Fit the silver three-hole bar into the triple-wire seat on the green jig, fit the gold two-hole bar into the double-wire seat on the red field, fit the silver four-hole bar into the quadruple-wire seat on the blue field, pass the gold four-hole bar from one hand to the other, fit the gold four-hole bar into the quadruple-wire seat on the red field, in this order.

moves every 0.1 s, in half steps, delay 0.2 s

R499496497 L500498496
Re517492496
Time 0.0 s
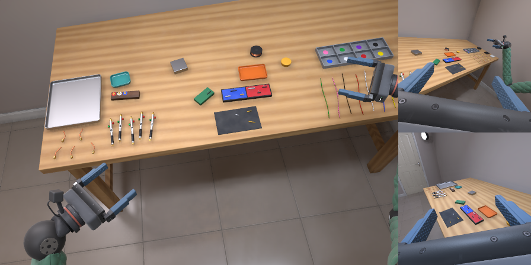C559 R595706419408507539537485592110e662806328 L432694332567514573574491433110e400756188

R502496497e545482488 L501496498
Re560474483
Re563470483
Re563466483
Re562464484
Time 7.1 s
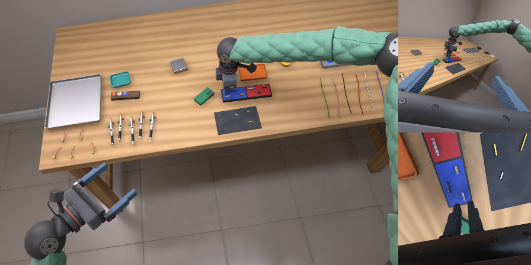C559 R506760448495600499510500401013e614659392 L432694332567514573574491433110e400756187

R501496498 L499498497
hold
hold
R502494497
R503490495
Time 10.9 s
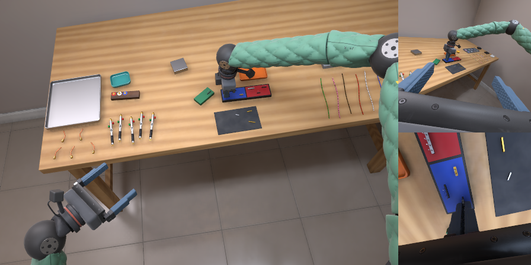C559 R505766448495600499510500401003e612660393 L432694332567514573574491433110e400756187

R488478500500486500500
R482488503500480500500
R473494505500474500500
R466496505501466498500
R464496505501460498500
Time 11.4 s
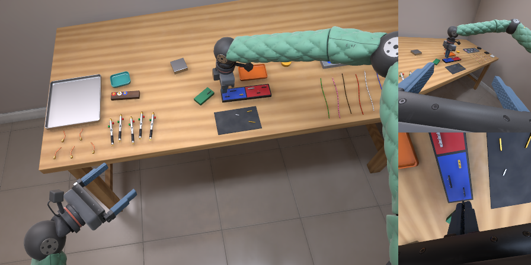C559 R502759449495600499519500402003e610659392 L432694332567514573574491433110e400756187

R460496508500456500500
R460494508501456503500
R464496505502460501500
R467498503500466500500
R477506502500476500500e445518501
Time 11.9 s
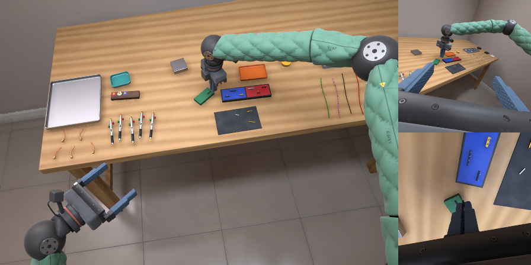C559 R491759452496600497555500416003e600663394 L432694332567514573574491433110e400756188

R490516501502490501500e453508499
R496508500502496501500
R501500498
hold
hold
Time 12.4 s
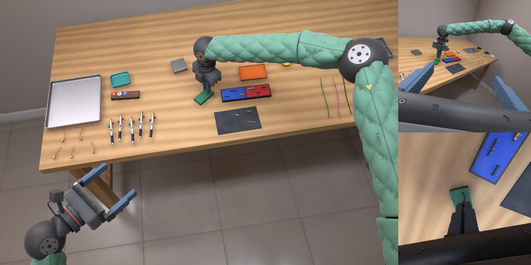C559 R486762453496600496570500428003e592664393 L432694332567514573574491433110e400756187

R502500497
R504506498
R504504498
hold
hold
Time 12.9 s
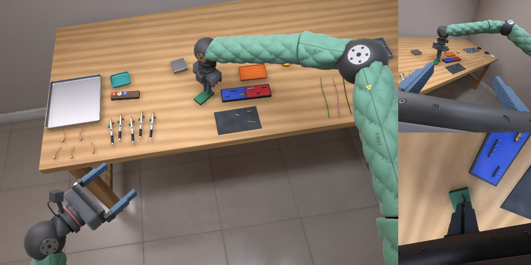C559 R486764453496600496570500428003e593665394 L432694332567514573574491433110e400756187

R501498498500498500500e472510499
R501500498e469510500
R499500497e474512500
R501500498e476514501
R502500497
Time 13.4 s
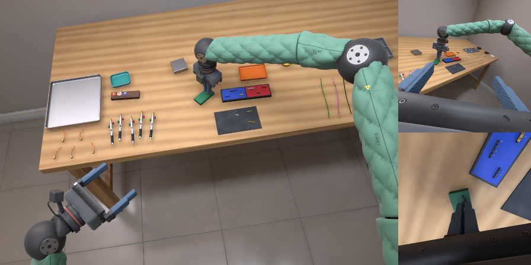C559 R487764453496600496570500429003e592664393 L432694332567514573574491433110e400756187

hold
hold
hold
R499502497
R499508497e469514500
R501510498e468512499
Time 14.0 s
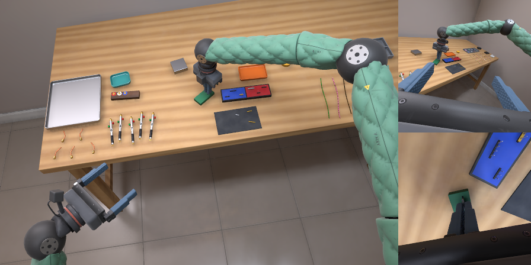C559 R487765453496600496570500429003e592664393 L432694332567514573574491433110e400756187

R501508498e469512500
hold
hold
hold
hold
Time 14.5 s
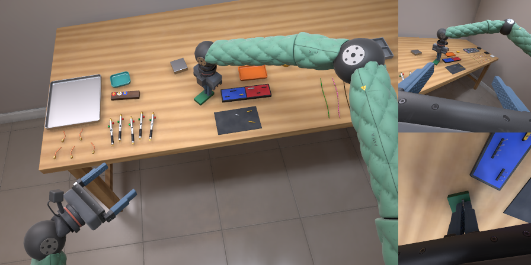C559 R487768453496600496570500429004e590663393 L432694332567514573574491433110e400756187

R502498497500500500509
hold
hold
R499494497
R499484497
R499470497
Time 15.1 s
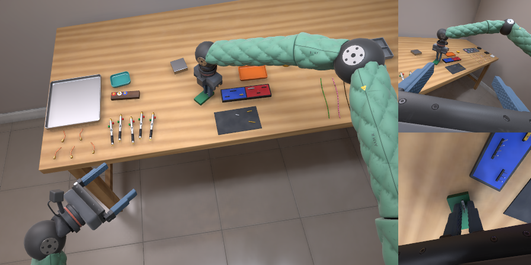C559 R487769453496600496570500429012e590664393 L432694332567514573574491433110e400756187

R507460497500504500500
R515458495500510500500
R530466493500518500500
R545482493501528498500
R558492494501536498500
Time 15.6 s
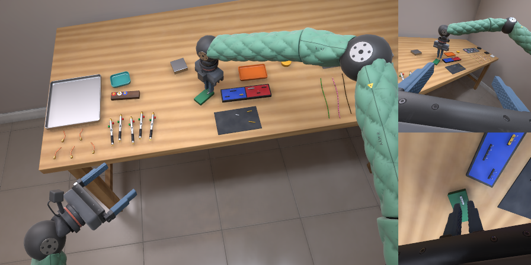C559 R489761453496600496566500425012e593660392 L432694332567514573574491433110e400756187

R565494491500540500500
R570494490500542500500
R567496490500540500500
R565496491500540500500
R557496491500536500500
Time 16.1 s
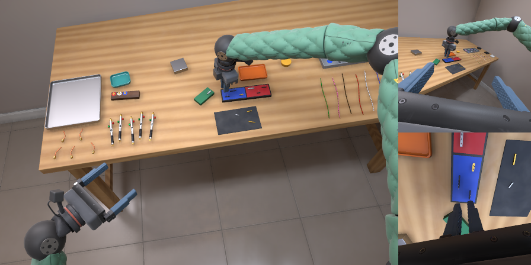C559 R505760451495600498536500407012e607655391 L432694332567514573574491433110e400756187

R546500494500528500500e512492496
R529506495501518498500e496500500
R515506495499510497500e487512506
Re481512507
R502498497500500500500
